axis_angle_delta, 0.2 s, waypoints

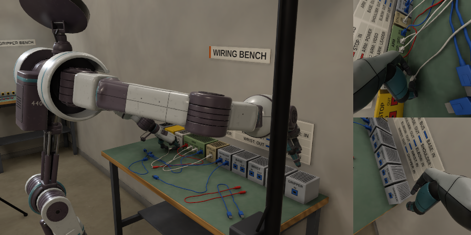R 763 -582 204, 22 -33 -92, 83 56 0, 14, tips 22 34 153, 23 82 155, 9 54 93. L 731 270 10, 44 33 -83, -62 79 -1, 10, tips 24 -36 133, 26 -80 135, 9 -54 93. Base. Camera -370 -1276 739, 58 77 -27, 80 -60 -2

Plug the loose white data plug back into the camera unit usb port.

right position: 0.0 0.0 0.0; gripper: 1.5; thumb: 0.1 0.0 0.0; index: 0.0 0.0 0.0; middle: 0.0 0.0 0.0
left position: 0.0 0.1 -0.5; rotation: -0.29 -0.91 0.30 0.1; gripper: 0.9; thumb: 0.0 0.0 0.0; index: 0.0 0.1 -0.1; middle: -0.1 -0.1 0.0
base: 0.0 0.0 0.0
